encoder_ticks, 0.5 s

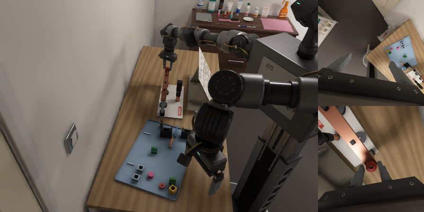R joints 8 75 -29 12 -70 17 165, 116 -853 953, 0 0 -100, 57 -82 0, 39. L joints 127 9 -128 71 -74 45 146, 608 177 1339, 0 0 -100, 0 -100 0, 110. Torso joints 926. Base. Camera 929 482 1952, -37 -65 -66, -89 46 5
2134,2901,1714,2188,1252,2242,3929,39,3497,2146,592,2851,1204,2558,3704,110,926,0,0,2048

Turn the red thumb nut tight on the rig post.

2023,2916,1802,2268,1271,2241,3303,39,3497,2146,592,2851,1204,2558,3704,110,926,0,0,2048
